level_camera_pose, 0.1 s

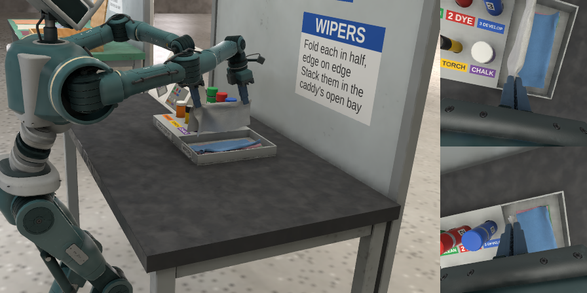R 114 472 1773, 25 96 12, 44 0 -90, 3. L -54 472 1695, 25 96 13, 43 1 -90, 2. Base. Camera 1500, 2 35 94, 100 -5 0
R529618693525596512544500410003 L486618674525596513543501410002 B500500500

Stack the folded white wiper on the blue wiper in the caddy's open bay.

R529619693525596512544500410000 L486618674525596513543501410000
